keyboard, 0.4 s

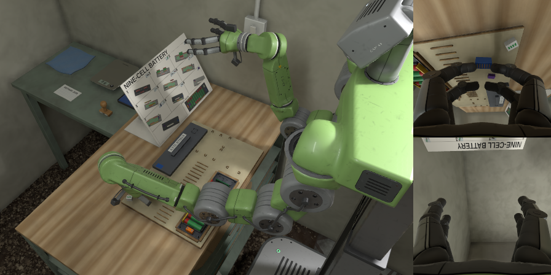R -19 661 1047, -84 18 51, -52 0 -85, 126, tips 18 -74 147, 18 74 147, -18 74 147, -18 -74 147. L -217 1053 678, 22 94 26, -75 -1 66, 22, tips 18 21 131, 18 -17 132, -18 -12 129, -18 12 129. Base. Camera 1120, 0 75 67, 100 0 0

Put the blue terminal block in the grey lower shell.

L> d73 r10 w47 q3 x14
